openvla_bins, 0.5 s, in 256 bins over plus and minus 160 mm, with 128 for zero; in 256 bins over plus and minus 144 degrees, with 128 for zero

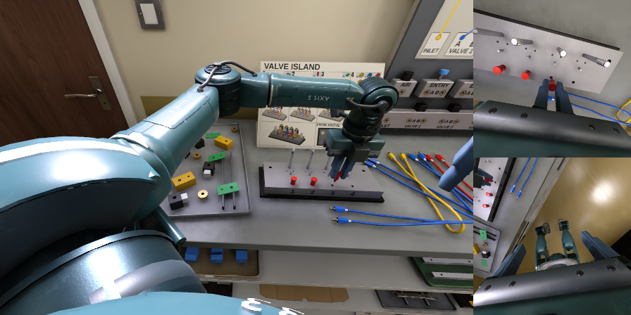R 264 48 172, 0 77 64, 70 46 -55, 110. L 266 41 521, 0 77 64, 100 4 -4, 14. Base. Head 46 40. Camera 1354, 0 -77 -64

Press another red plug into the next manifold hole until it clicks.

128 128 128 128 128 128 255 127 140 137 128 128 128 0 128 128 128 128 128
